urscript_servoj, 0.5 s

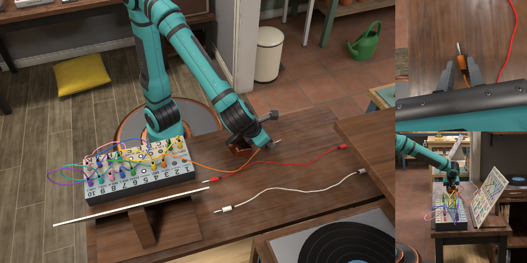R joints -40 -5 124 42 58 83, 386 442 825, -25 53 -81, 90 43 0, 25. Camera 1148 280 1726, -67 -7 -74, -5 100 -6
servoj([-0.7050, -0.0811, 2.1612, 0.7293, 1.0137, 1.4522])
rq_move(196)

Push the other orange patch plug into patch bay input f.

servoj([-0.7038, -0.0709, 2.1725, 0.7422, 1.0017, 1.4279])
